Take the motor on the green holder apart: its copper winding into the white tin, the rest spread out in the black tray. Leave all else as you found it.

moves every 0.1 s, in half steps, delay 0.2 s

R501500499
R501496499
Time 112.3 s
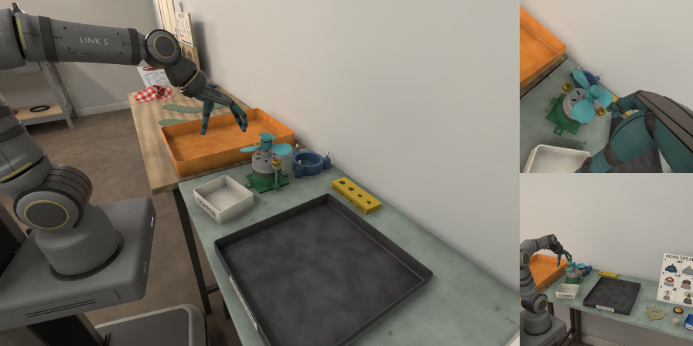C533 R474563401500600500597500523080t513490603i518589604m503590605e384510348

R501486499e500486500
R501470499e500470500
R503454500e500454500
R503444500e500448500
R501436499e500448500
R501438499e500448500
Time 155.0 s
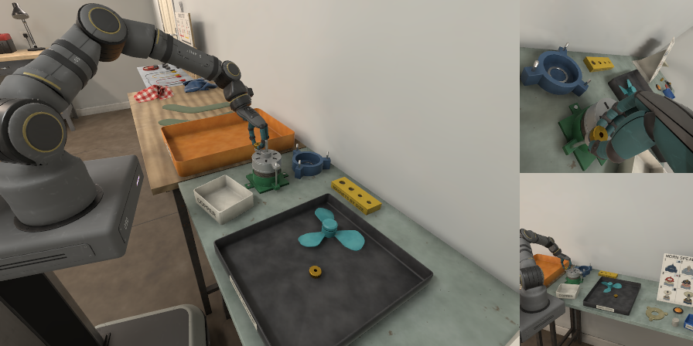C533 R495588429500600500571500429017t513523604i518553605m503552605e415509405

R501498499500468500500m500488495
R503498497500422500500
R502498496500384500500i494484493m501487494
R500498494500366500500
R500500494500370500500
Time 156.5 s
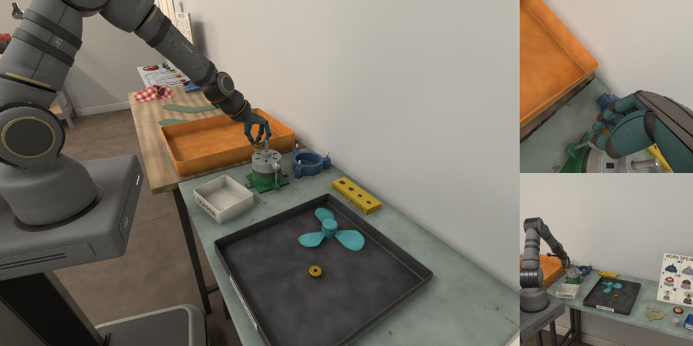C533 R494588430500600501589500545004t519531603i522542602m503554606e424489382

R466500496t502496500i499505501m501498499
R467502520t502494501i499502500m501496498
R494502537t501495500i498500499m501492497
R528502532t499492501i499505500m502492497
R560500482499500501500t495492501i499508500m501496496
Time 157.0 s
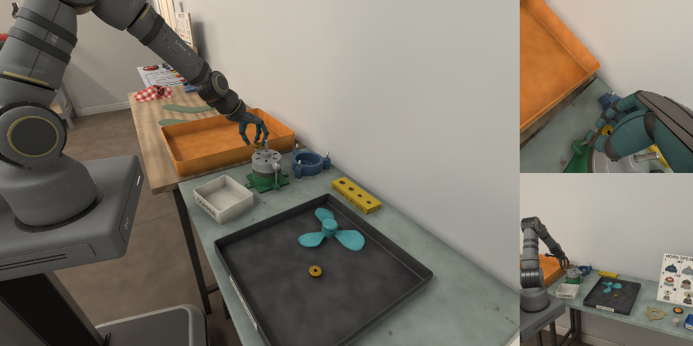C533 R490588431500600501590499544018t521528603i520551605m502566608e420488383

R562500438t494493501i499507501m500502499
R516498424t494496501i499505501m500503500
R467498443t491500500
R439500509t493503500
R445500561
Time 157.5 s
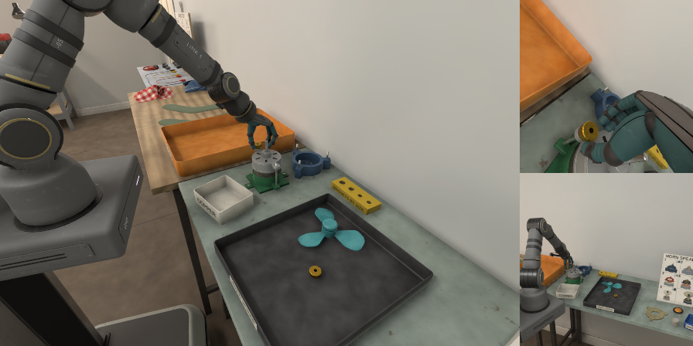C533 R497588425500600500590500545030t517517604i518560605m504560605e427489380

R488500580t499500500i500496499
R531500559i500490499
R561500491i500497499m501494499
R558500436m500498500
R507498421i500501500
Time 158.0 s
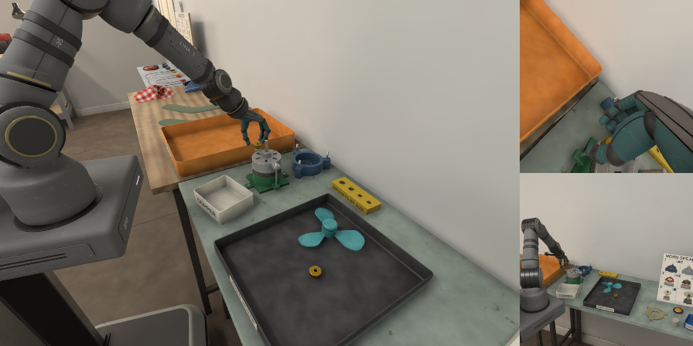C533 R494588434500600500590501545030t513518604i518560605m504562605e422490385

R465498440t493504500
R436500508
R445500561
R490500579
R531500559i501490500
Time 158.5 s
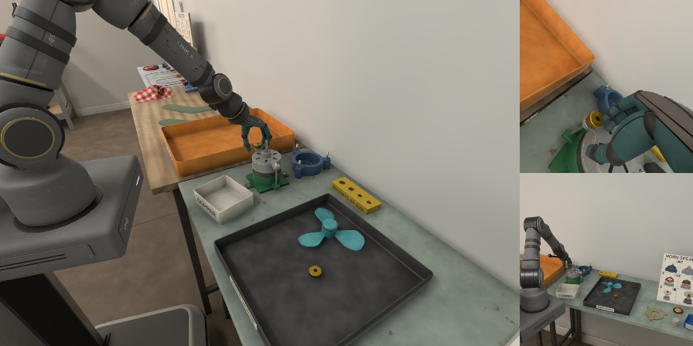C533 R492588425500600500590500544034t513518605i516568606m504560605e423487380

R561498491i500496500
R555498436i500499500
R507498421
R465498440
R436500508
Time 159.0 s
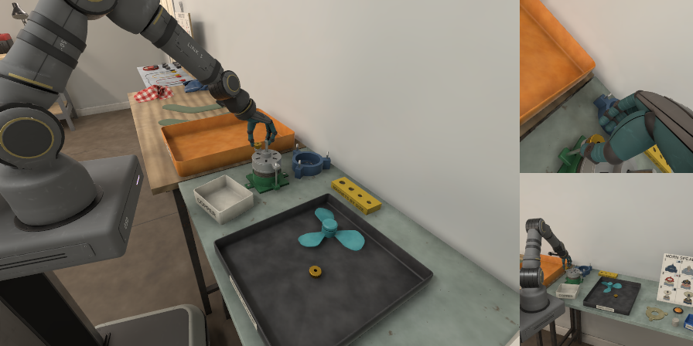C533 R498588428499600500590501544035t518513605i518560605m504560605e426490382

R445500561
R488500580
R530500560i501490499
R560500493i500497500
R557500435
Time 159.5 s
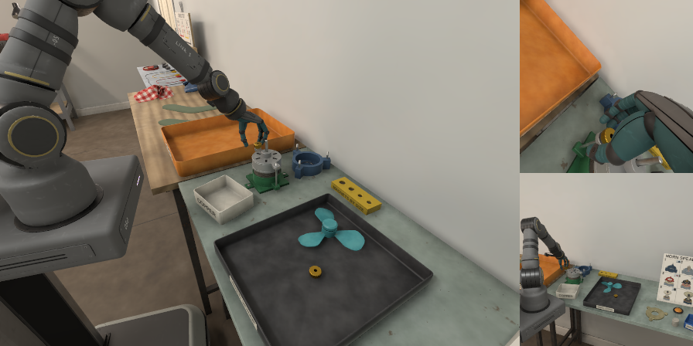C533 R491588433500600500590500544032t512518605i517562605m503563606e420488384

R509498420i500501500
R465498440
R438500507
R445500561
R490500579
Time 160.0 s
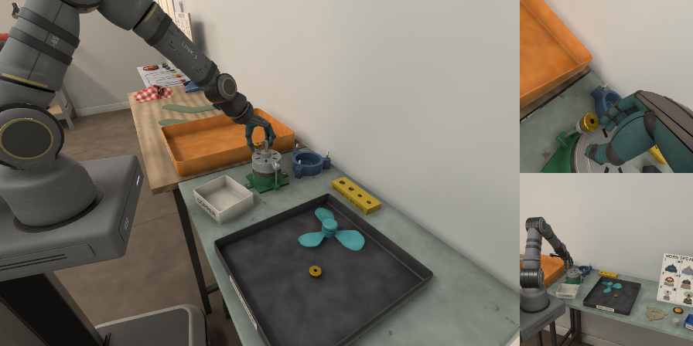C533 R494588424500600500590500545031t513517605i517561605m504560605e425488379

R530500560i501490500
R560500493i501496500
R557498438i500499500
R509498420
R465498440i500501500
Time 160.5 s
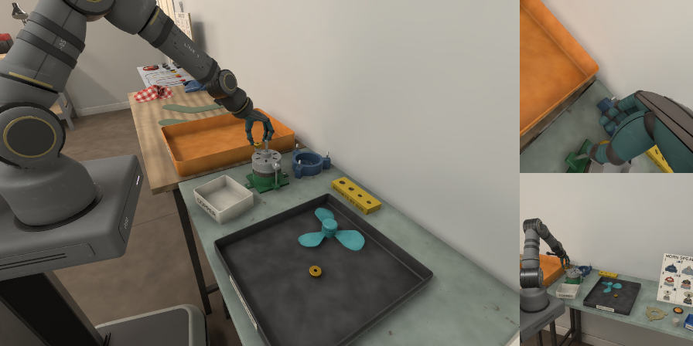C533 R495588434499600500590501545030t512518605i517560606m503561605e424491385

R436500506
R445498561
R490500579
R525500561i501490499
R535500505
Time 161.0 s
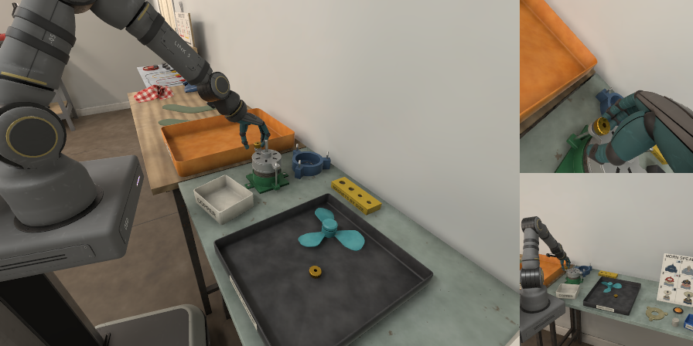C533 R491588429500600500590500544036t512518605i517566606m502567606e421487382

R524500461i500499500
R505500456
Ri500501500
hold
hold
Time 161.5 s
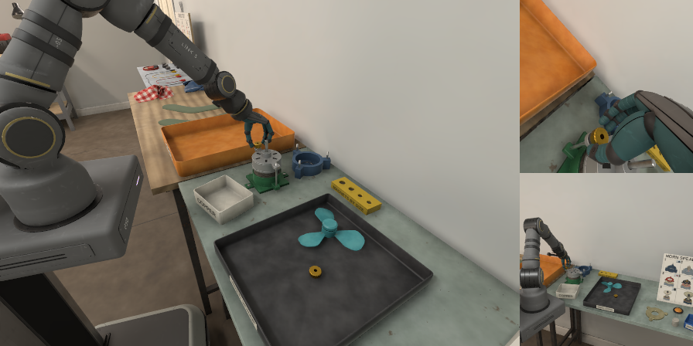C533 R495588429500600500589500545030t512518605i518560605m504560605e424489383

R499498496
R487498490
R473496489
R463496508
R463498530
R489500544i500495500
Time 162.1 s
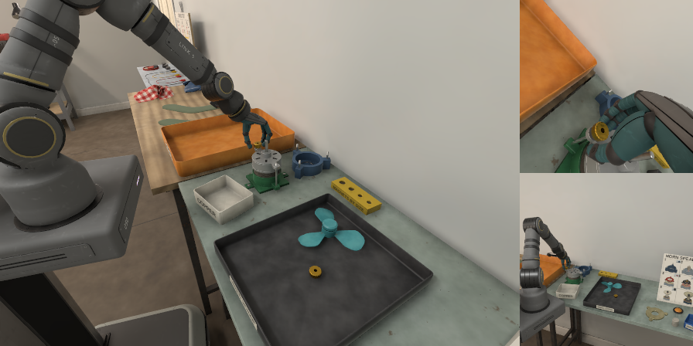C533 R493588428500600500589500545031t512518605i518562605m503561605e422488382

R526500536i500497500m501491498
R560500487i500499500m500493498
R566500442m500499500
R522498424
R473496440
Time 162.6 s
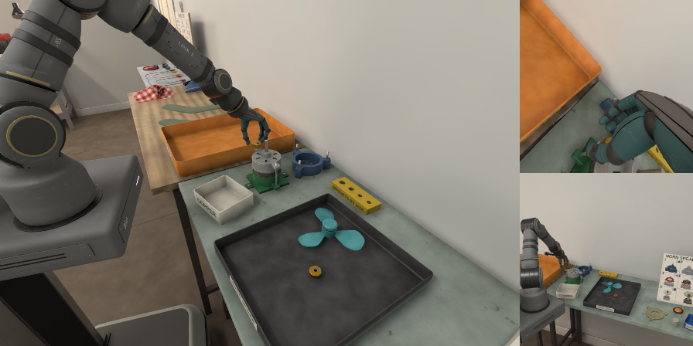C533 R494588433499600500590501545029t512518605i518560605m503560605e423490385

R439498503
R441500557
R484500579
R525502564i501490499
R558500500m501493499
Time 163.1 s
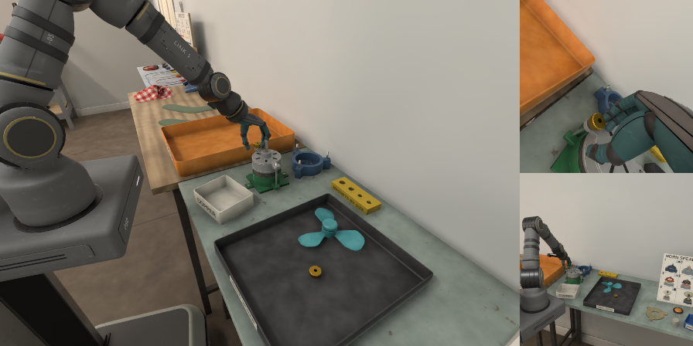C533 R492587426500600500590500544035t512518605i517570606m503562606e420487382

R559500441i500499500
R515498420m500499500
R468498434i500501500
R438500501t497504499m500501500
R441498559
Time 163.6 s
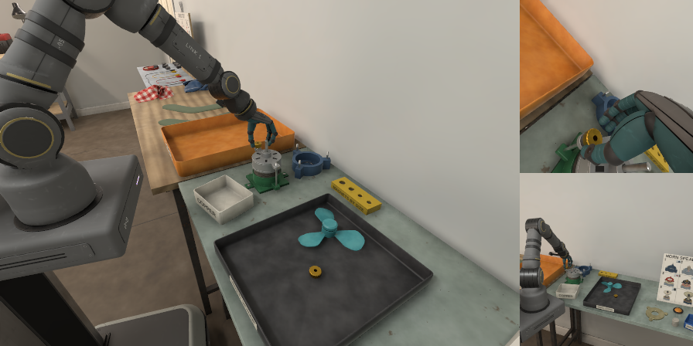C533 R498587427500600500590500544033t515514605i518560605m503560605e426489381

R485500580i501497500
R527500563i501489499
R557500498i501496500m502493498
R559498441i500499500m500498499
R513498421m500499500
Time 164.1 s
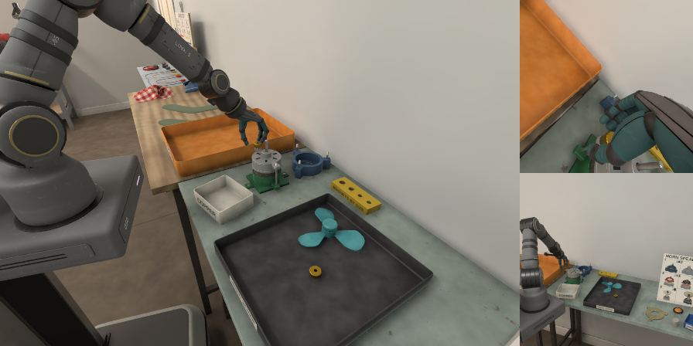C533 R491587433500600500590500544032t512518604i518562605m503564606e421490386

R469498436
R439500500
R442500558
R485500580
R523500567i501490499
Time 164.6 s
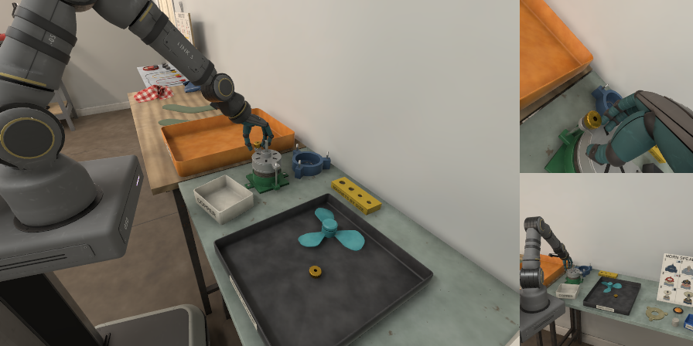C533 R493587424500600500590500544031t513518604i517563606m503560605e422487380

R535500511m501493498
R525500462i500499500m500498499
R505500453
Rm500501500
hold
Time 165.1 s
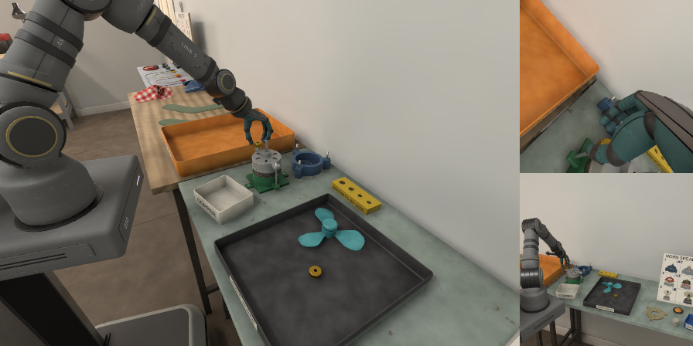C533 R495587432499600500590501545029t512518604i517560605m503560605e423490385

hold
R487498490
R473496487
R463496505
R464500529
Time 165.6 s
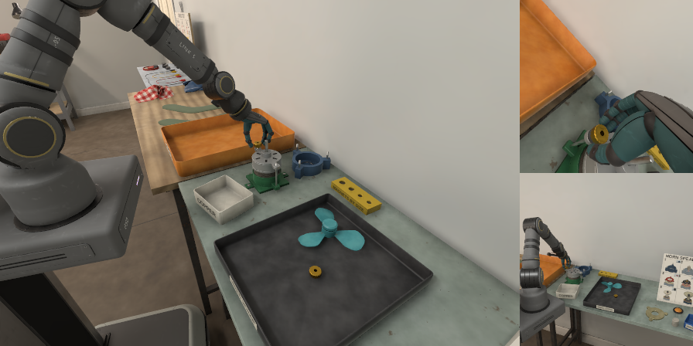C533 R494587428499600500589500545029t512518604i517560605m503561605e423488383

R491500542i500494499m501495499
R522500537m502490498
R537500498i500499500m501491499
R530502465m500498500
R514500459i500501500
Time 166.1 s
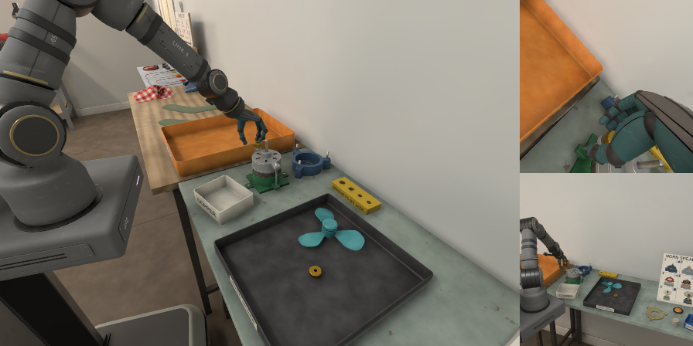C533 R491587433500600500589500545030t512518604i518560605m504562605e420489386

Rm500502500
hold
hold
R503502497500532500500t500499500
R503502497500566500500
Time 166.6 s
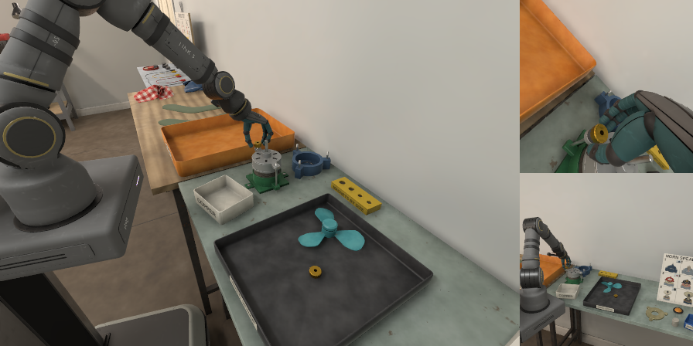C533 R494587429500600500589500545029t512518604i518561605m504560605e423488383

R501498501499594499500e410556605
R501492501500608497500
R503492500500616497500
R503494500500620497500
R499498501499600499500
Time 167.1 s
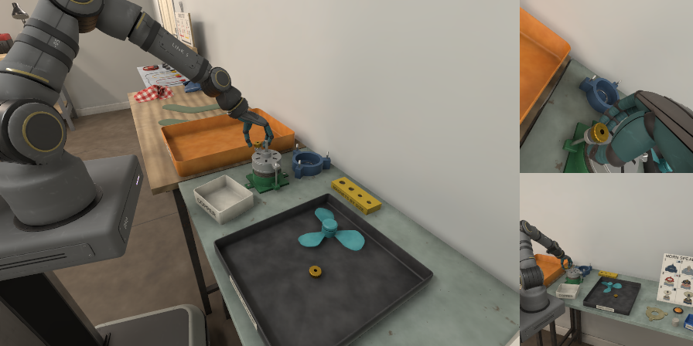C533 R494588428498600500600502499030t512518604i518561605m504561605e411496397

R497500500499560499500
R499500499
hold
hold
R501500499500500500500
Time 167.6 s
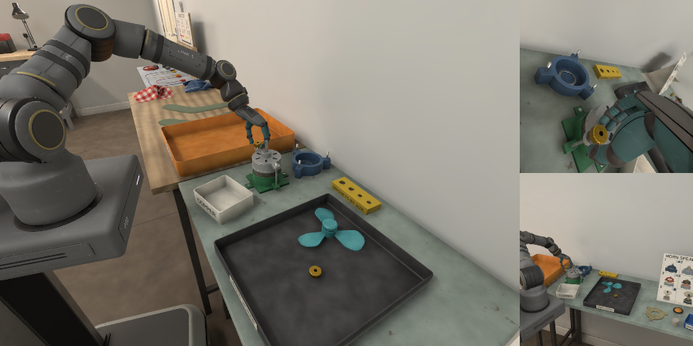C533 R494587429500600501580500441030t512518604i518561605m504561605e408509407

hold
Rt500504500i500496500m500496500
hold
Rt500504500i500496500m500496500
Rt500504500i500496500m500496500
Ri500496500m500496500
Rt500501500i500496500m500496500
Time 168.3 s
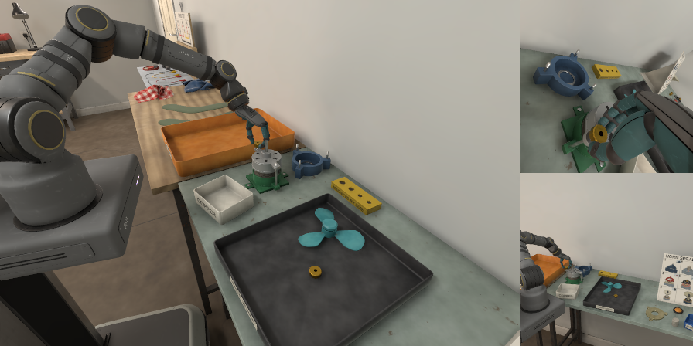C533 R494587429500600500580500440023t512521604i518557605m504557605e408510407

Rt500498500i500501500m500496500
Ri500501500m500498500
Rt501508498i500495498
Rt502516496i500489497m500497498
Rt501512497i500492498
Rt501512497i499491498m500496498
R501498499500478500500t501512497
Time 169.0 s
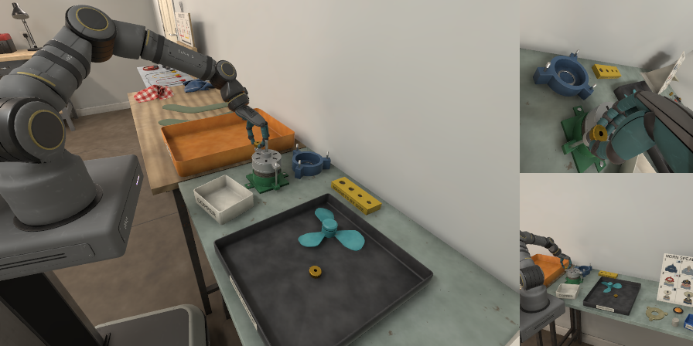C533 R494587429500600500580500440018t513523604i518554605m504553605e408510407

R503498497500436500500t501513497
R503498497500398500500t501514496i500490497
R502500496500378500500
R500500497500382500500t501516496m500496499
R500500497500394500500t501518494i499489496
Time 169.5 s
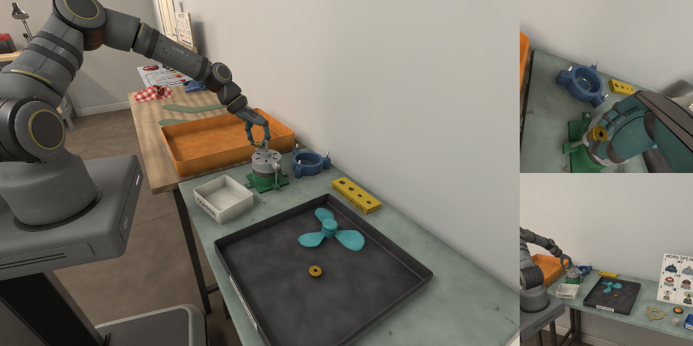C533 R495587428500600500597500476017t513523604i518553605m504552604e407503404

R499500499500406500500t501519494i499487496m500496499
R500500500501414501500i499486495m500496498
R501500499501418501500m500495498e602482381
R501500499501422501500t502517494
R499500499501420501500
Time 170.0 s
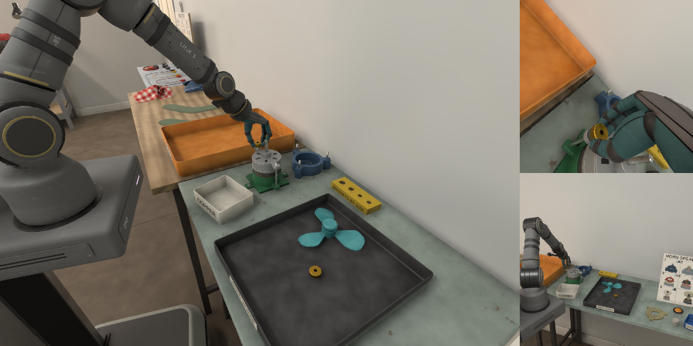C533 R494588428499600499587501550015t512525604i519555605m503552605e423489383

R499500499501408501500
R500498500503392503500e605572372
R501496499503380503500
R501496499503374503500
R501496499503372503500
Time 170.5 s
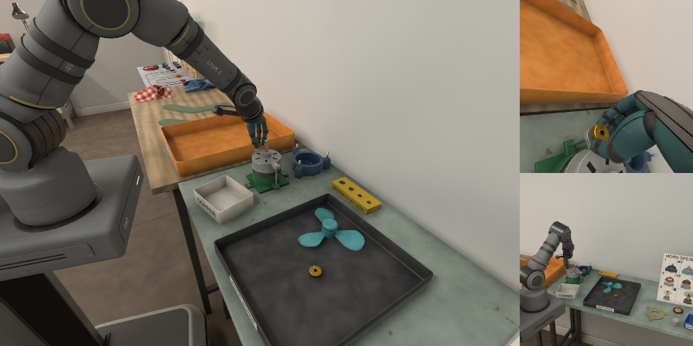C533 R495588429500600498535502594015t511525604i519554605m503552605e445494357

R500498497503372503500
R500494497501372501500
R499492496501380501500
R499492496500416500500
hold
